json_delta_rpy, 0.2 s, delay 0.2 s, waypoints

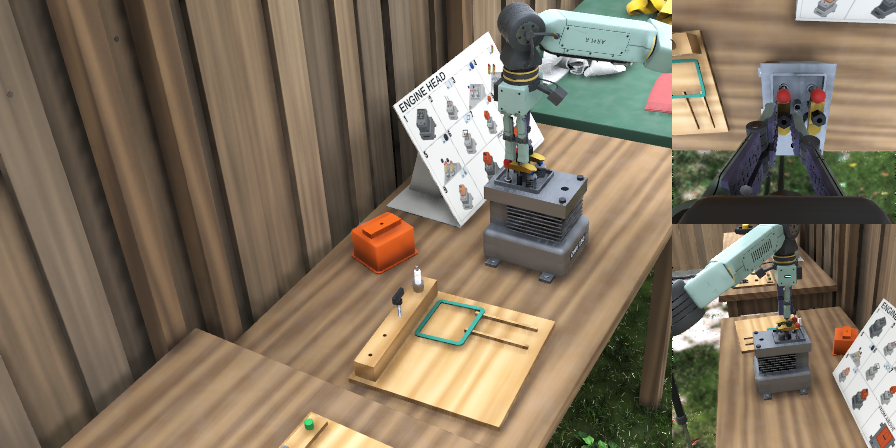R 647 73 244, 0 0 -100, 40 -92 0, 14. Base. Camera -440 1065 1088, 73 -39 -56, -53 -84 -11

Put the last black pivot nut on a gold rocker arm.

{"arm": {"position": {"x": -0.5, "y": 0.2, "z": -3.0}, "rotation": {"roll": 0.0, "pitch": 0.1, "yaw": -0.7}, "grip": 0.00}, "base": {"forward": -0.7, "left": -0.1, "turn_left": 0.0}}
